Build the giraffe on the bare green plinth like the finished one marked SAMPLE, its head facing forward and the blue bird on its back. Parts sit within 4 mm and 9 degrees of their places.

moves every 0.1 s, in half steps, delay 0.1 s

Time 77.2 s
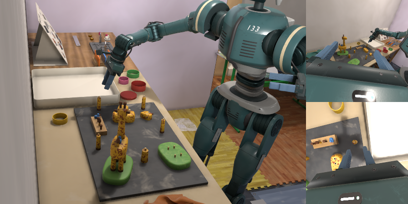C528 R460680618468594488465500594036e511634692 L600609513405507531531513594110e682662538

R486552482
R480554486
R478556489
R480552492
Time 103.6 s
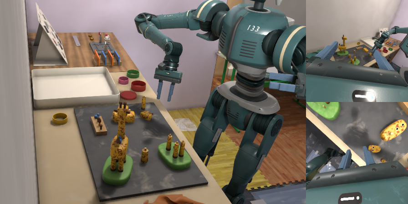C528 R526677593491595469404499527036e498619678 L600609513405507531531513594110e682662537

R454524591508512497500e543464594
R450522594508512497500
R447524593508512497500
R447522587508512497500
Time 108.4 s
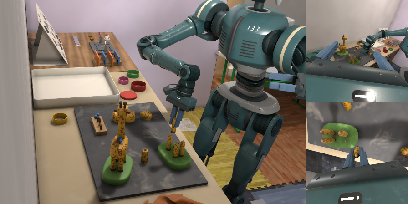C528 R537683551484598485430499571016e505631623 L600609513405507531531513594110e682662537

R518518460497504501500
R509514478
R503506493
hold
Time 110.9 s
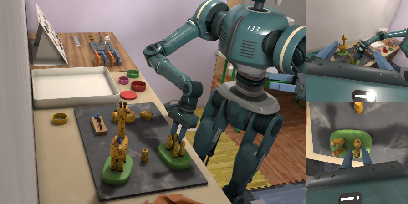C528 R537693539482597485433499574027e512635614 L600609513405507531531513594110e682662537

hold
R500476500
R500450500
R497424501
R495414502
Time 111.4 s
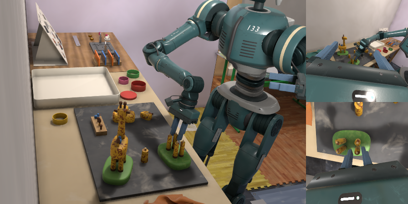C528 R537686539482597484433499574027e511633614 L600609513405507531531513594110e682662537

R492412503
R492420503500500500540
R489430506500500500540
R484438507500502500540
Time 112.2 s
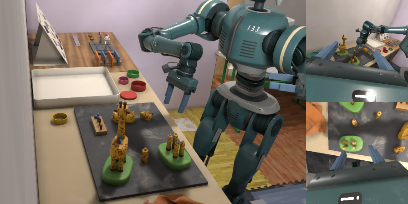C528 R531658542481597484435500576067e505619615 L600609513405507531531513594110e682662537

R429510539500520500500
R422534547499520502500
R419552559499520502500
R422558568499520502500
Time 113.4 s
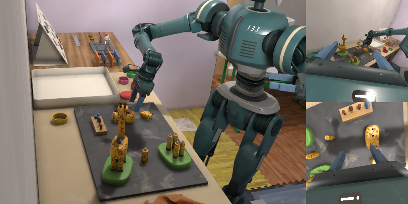C528 R494682583473596493475500597076e497627659 L600609513405507531531513594110e682662537

R478538567499514502500
R484524545500510500500
R493514523
hold
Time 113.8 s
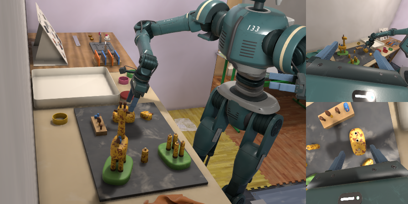C528 R490689594472596495483500599076e499627671 L600609513405507531531513594110e682662538

hold
hold
R492514499
R483530500499500502500
R481542499
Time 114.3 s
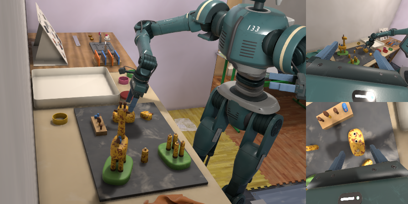C528 R489690595472596496484500599076e499627672 L600609513405507531531513594110e682662538

R484546498
R486546497
R488544497
R487534499
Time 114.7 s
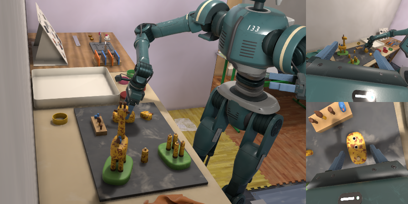C528 R485700595471596496484500599076e500630671 L600609513405507531531513594110e682662538

R492526499
hold
R500504500
hold
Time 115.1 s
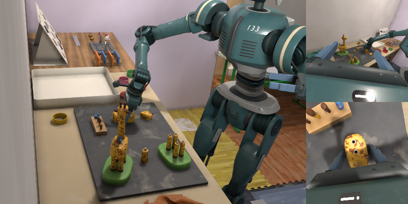C528 R484705594471596495484500599076e501632669 L600609513405507531531513594110e682662538

R499500502500500500460
R500500500500500500460
R500500500500500500460
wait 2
R500500500500500500460
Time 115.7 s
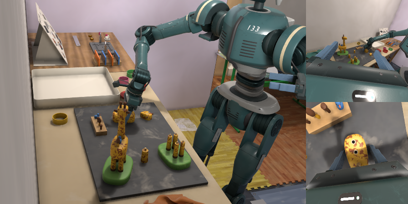C528 R484705594471596495484500599069e501632670 L600609513405507531531513594110e682662538

R500500500500500500460
R500500500500500500460
R500500500500500500490
R500500500500500500490
R500500500500500500490
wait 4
R501476496500498500500
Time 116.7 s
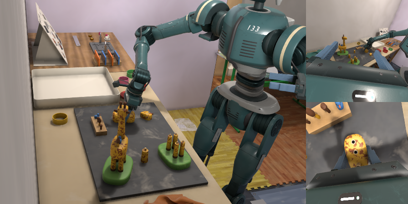C528 R484705594471596495484500599054e501632670 L600609513405507531531513594110e682662538

R509456488500494500500
R523448468500474500500
R541456450500452500500
R553462437500438500500
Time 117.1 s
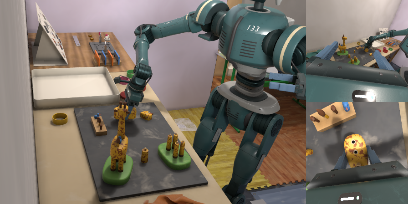C528 R486699592472596493476500597054e500630669 L600609513405507531531513594110e682662538

R556468434500436500500e488486465
R556468434500436500500
R558468435500436500500
R560470433501436498500
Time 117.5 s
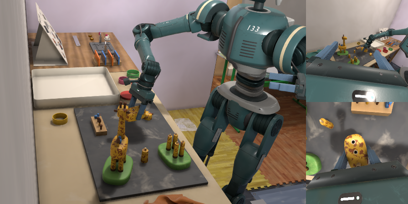C528 R497692579477596481436500577054e497628662 L600609513405507531531513594110e682662537

R560470433500436500500
R558468435500438500500
R560468435500436500500
R559468437500436500500
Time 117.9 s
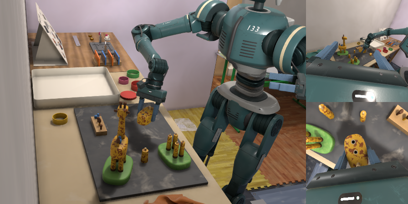C528 R510685565488596473408500540054e496627652 L600609513405507531531513594110e682662537

R559470437500436500500
R558470439500436500500
R557472441500436500500
R550476449500438500500
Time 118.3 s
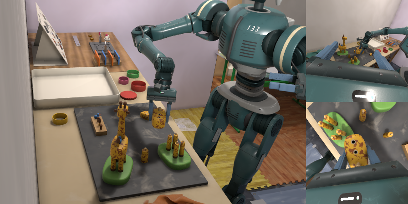C528 R522679552501596471400500494054e497624639 L600609513405507531531513594110e682662537

R542484458500442500500
R533496466498462499500
R526506472498482499500
R517508485
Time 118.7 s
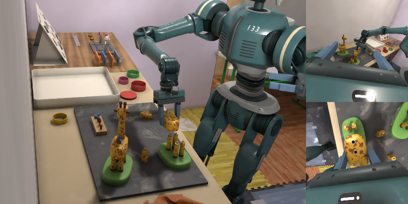C528 R531676543512596474410500457054e499623628 L600609513405507531531513594110e682662537

R507502494500498500500
hold
hold
R507500488
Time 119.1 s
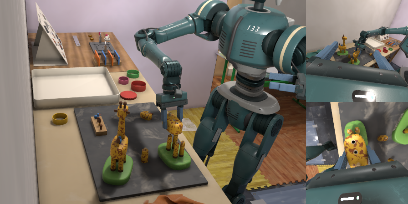C528 R533677541513596474411500454054e500623626 L600609513405507531531513594110e682662537

R514502475
R519502467
R519502467
R515504472
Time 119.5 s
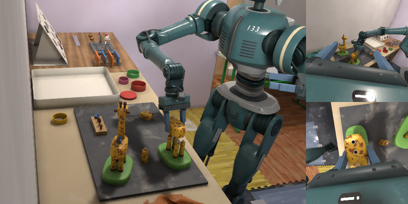C528 R536678535513596474411500454054e502624621 L600609513405507531531513594110e682662537

R510506480
R506508491
R501508498
R500510500
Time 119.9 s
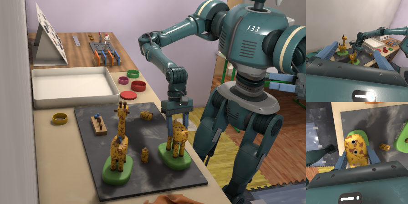C528 R538680532513596474411500454054e505624617 L600609513405507531531513594110e682662537

R500510500
R500514500
R499514502
R501510503
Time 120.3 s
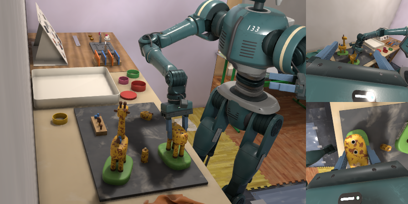C528 R538683532513596474411500454054e505626617 L600609513405507531531513594110e682662537

hold
R499504502
hold
R499506502502500501514
hold
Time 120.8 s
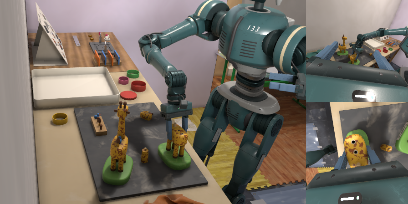C528 R538683532514595473411500454054e505626618 L600609513405507531531513594110e682662537

R500504500
hold
hold
hold
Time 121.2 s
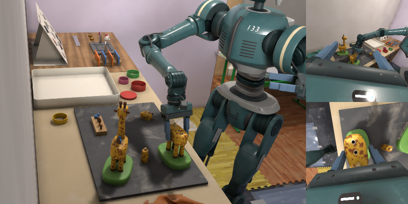C528 R538684532513596474411500454068e506627617 L600609513405507531531513594110e682662537

R500474500
R499450502
R493430506
R485426511
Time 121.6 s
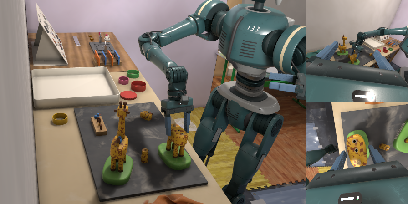C528 R538679532513596474411500454068e505624617 L600609513405507531531513594110e682662537

R476432517500504500500
R467446524500510500500
R456466530498526499500
R446482535496544499460
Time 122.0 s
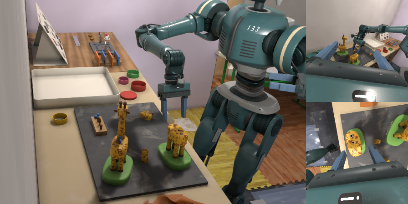C528 R532664536512595473409499459068e501618621 L600609513405507531531513594110e682662537

R436500544494554498460
R427514551494556498460e479502571
R420528557496556499500
R415538559496556500500
